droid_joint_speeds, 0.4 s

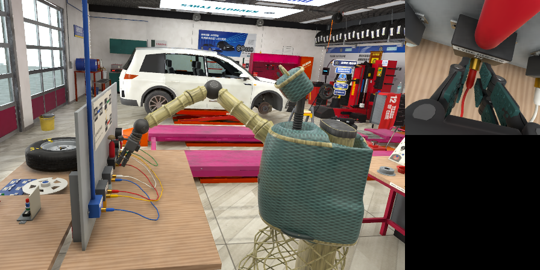R joints 127 20 36 85 118 37 31, 954 -110 134, 44 13 -89, 27 -96 0, 20. Torso joints 517. Base. Camera 359 1366 725, 10 -96 -26, -99 -11 6

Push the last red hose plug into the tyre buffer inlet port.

[0.02, 0.01, 0.00, 0.02, 0.00, 0.00, 0.01, 0.74, 0.000, -0.001, 0.000, -0.002]
